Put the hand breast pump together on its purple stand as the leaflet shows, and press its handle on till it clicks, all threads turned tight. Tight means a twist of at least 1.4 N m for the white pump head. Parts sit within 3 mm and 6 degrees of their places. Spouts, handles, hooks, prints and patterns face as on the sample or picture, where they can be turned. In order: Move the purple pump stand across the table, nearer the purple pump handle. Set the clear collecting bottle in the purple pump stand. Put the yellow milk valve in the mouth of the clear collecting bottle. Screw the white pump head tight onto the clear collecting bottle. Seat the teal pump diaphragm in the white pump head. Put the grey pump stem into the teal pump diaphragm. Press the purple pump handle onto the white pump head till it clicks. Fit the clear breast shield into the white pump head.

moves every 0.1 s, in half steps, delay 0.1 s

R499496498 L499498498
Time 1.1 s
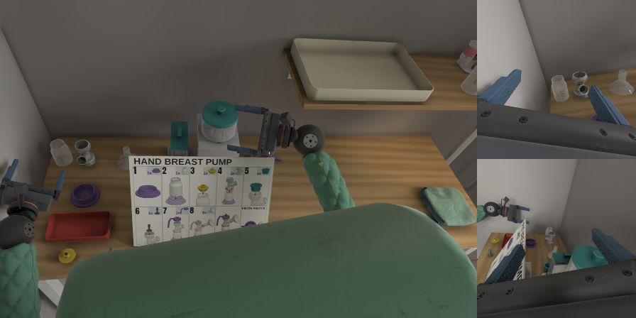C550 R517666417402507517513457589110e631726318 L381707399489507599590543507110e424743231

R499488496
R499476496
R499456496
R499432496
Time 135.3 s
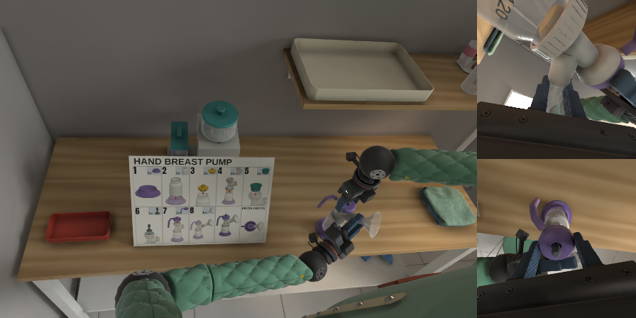C550 R612711388500600500587500549055e727619354 L625715380573470562451415517022e473691305

L499498498499498502511
L499496498
L499496498
hold
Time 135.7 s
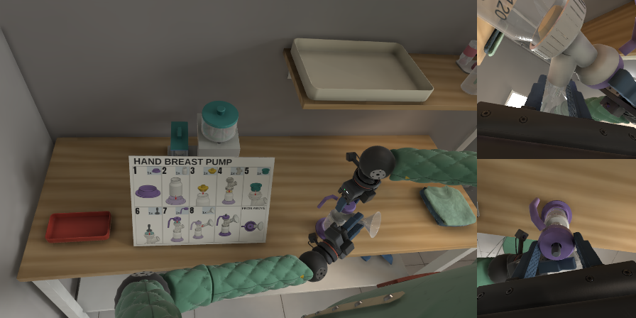C550 R612711388500600500587500549055e727618354 L625715380573471562451414516033e473691304

L499498496
L493500488
L487500480498498499517
L483500462496494501500
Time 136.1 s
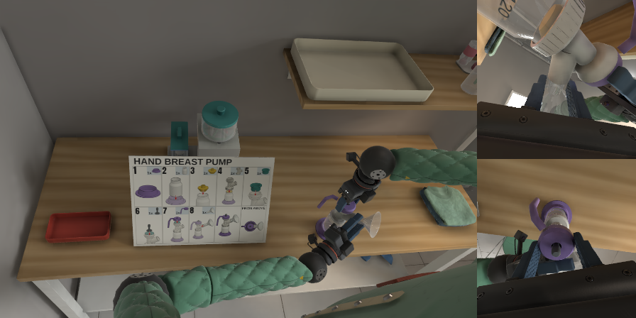C550 R612711388500600500587500549055e727618354 L624715378572471563451414517050e472692302

L485496446493490502500
L499486435491484502500
L513478435487478503500
L529472448486474505500
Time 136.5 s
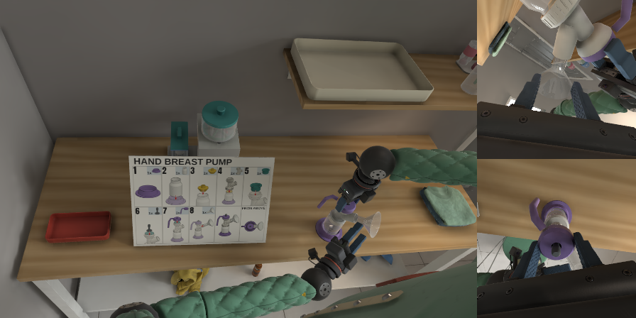C550 R612711388500600501587500549055e727618354 L624713366565477572451415517050e472701283

L537470462486476505500
L543472495491482504500
L545476525494488500500
L539484548
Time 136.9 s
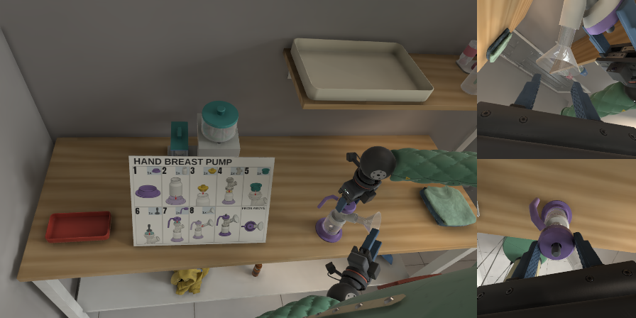C550 R612711387500600501587500549055e727618354 L633708364555484582451415517050e488708268

L532488556
L519494551
L509500538
L498504524
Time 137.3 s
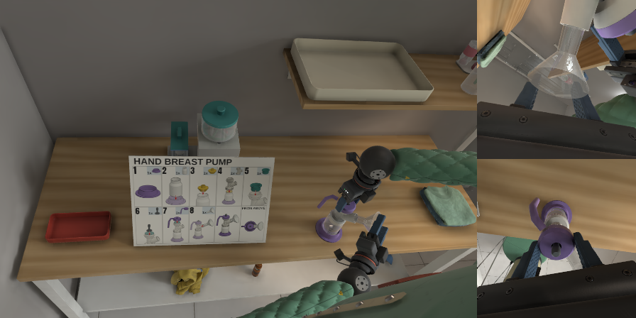C550 R612711388500600500587500549055e727618354 L638707376555484582450415517050e494707274

L489506518
L482510512
L477514517
L474516518
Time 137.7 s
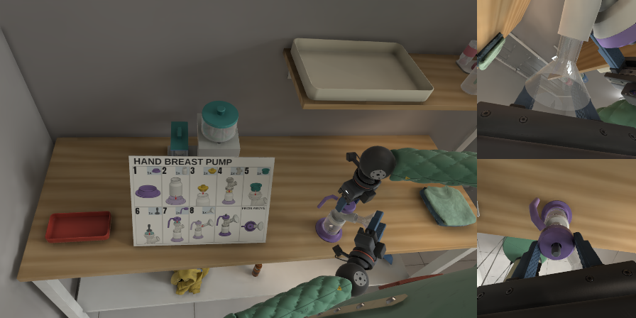C550 R612711388500600501587500549055e727619354 L636708377555484582450415517051e493707276

L476516519
L479512515
L485510510
L485510510
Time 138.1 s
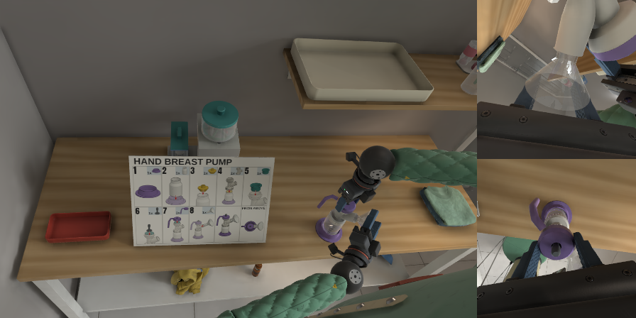C550 R612711388500600501587500549055e727619354 L634709379555484582450415517051e492706277

hold
hold
L490506506
L494500498
L497496479
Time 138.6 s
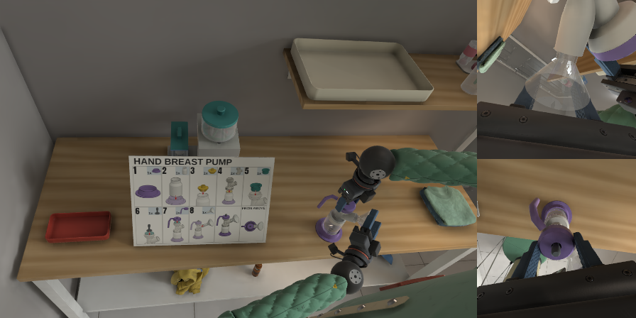C550 R612711388500600501587500549055e727619354 L634709379554485582450415517051e492707277

R502512494 L495492455
R500504494 L482490427
R498496493500498500500 L464492412
R498494493500486500500 L449496403e441504441
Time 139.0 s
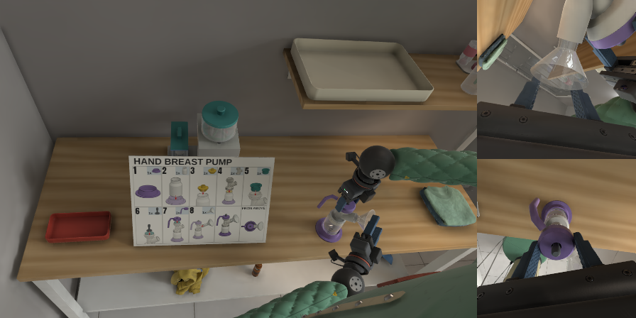C550 R612711388500600501587500549055e727618354 L632708369555485582450415517050e487708267

R497494495498470499500 L446494409e440498447
R499496498500452500500 L453494427e451496458
R499498498500436500500 L468496450e468496473
R501498498500428500500 L484498475e486498490
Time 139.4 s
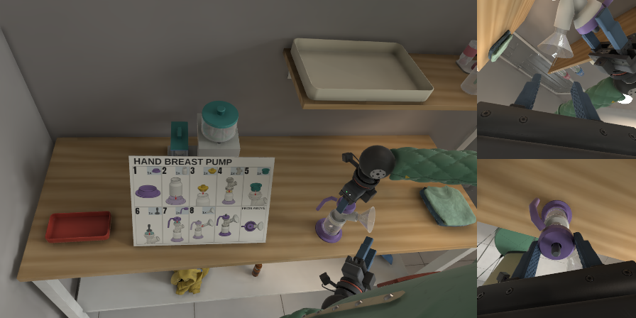C550 R612711387500600500566500575055e727617355 L621708351555485582450415517050e475708256

R500496500500430500500 Le499500502
R501498498500442500500
R499498498500458500500
R497496497500476500500
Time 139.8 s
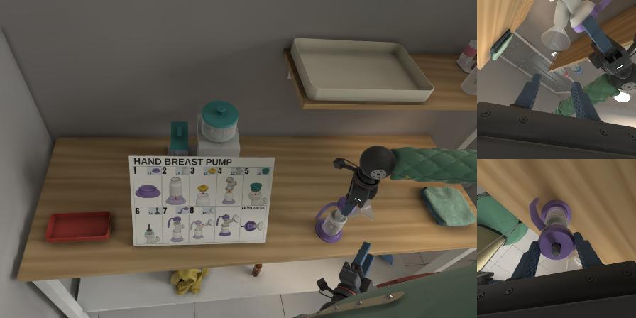C550 R612711387500600500530500595055e727616356 L621708351555485582450415517050e475708256

hold
hold
hold
R501498498500500500523
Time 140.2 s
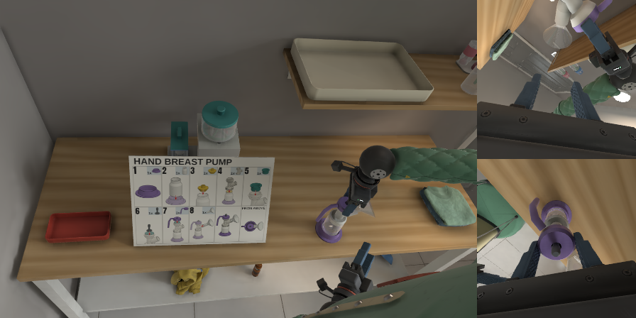C550 R612711387500600500526500596055e727616356 L621708350555485582450415517050e475708256

hold
hold
hold
R499494496
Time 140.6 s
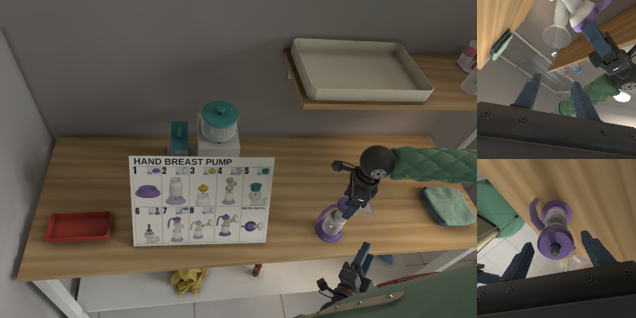C550 R612711387500600500526500596078e727616356 L621708351555485582450415517050e475708256

R499482496
R499464498
R499438498
R499416498
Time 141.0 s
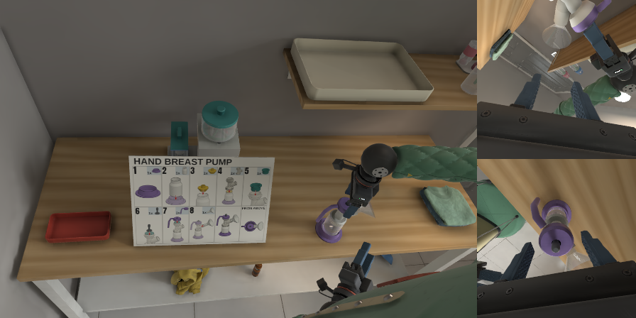C550 R612706387500600500526500596078e728613356 L621708351555485582450415517050e475708256

R499404498
R499408498
R499426498
R499452498
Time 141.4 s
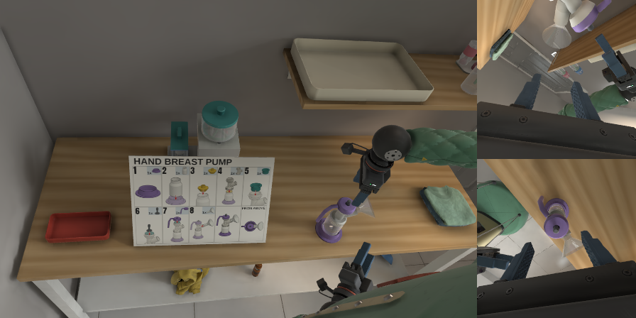C550 R612687387500600500526500596078e730605355 L621708351555484582450415517050e475708256

R499476498
hold
R499498498
hold
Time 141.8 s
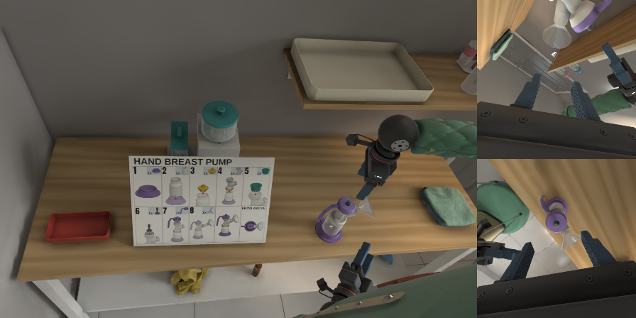C550 R612683387500600500526500596078e731604355 L621708351555485582450415517050e475708256

hold
hold
hold
hold
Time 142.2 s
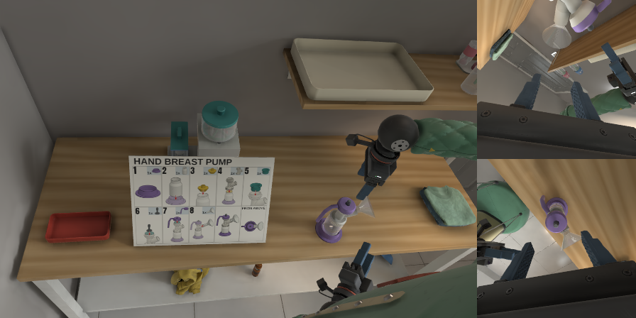C550 R612683387500600500526500596078e731604355 L621708351555485582450415517050e475708256

hold
hold
hold
hold
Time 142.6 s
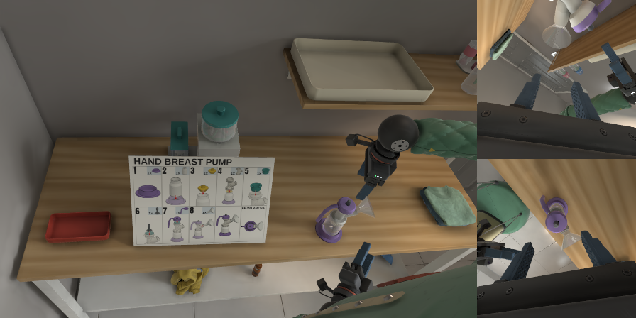C550 R612683387500600500526500596078e731604355 L621708351555485582450415517050e475708256

done
